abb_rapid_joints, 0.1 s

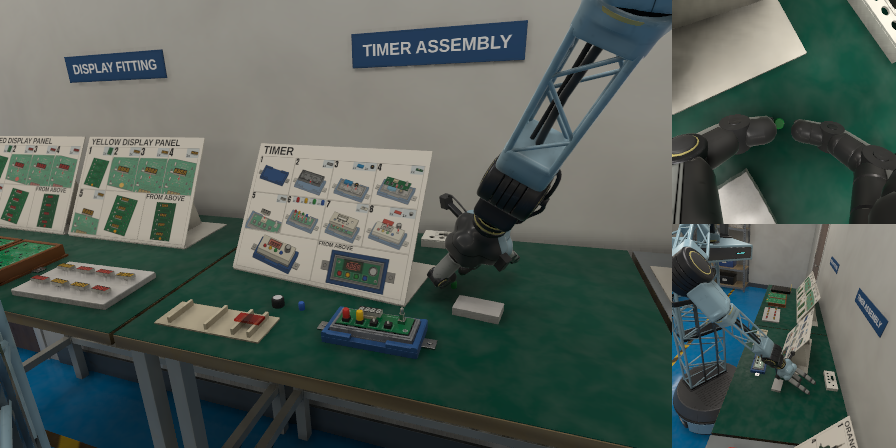R joints 37 101 41 90 -64 8 22, 677 137 809, 17 57 -81, 98 -3 19, 13, tips 0 -19 158, 30 124 157, 0 17 160, -30 125 157. Torso joints 869. Base. Camera 86 -453 1216, 46 82 -34, 86 -50 -5
MoveAbsJ [37.5,100.8,40.9,89.6,-63.8,8.0,22.4], vmax, fine, tool0;
g_MoveTo 12.7;
Set_thumb [0.0,-19.3,158.4];
Set_index [30.3,124.3,156.7];
Set_middle [0.0,16.7,160.0];
Set_ring [-30.3,125.1,156.5];
Set_torso [868.7];
Set_base [0.0,0.0,0.0];

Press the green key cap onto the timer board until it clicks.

MoveAbsJ [37.1,102.2,40.8,88.2,-63.8,7.8,21.8], vmax, fine, tool0;
g_MoveTo 12.6;
Set_thumb [0.0,-19.3,158.5];
Set_index [30.3,124.1,156.8];
Set_middle [0.0,16.2,159.8];
Set_ring [-30.3,125.5,156.8];
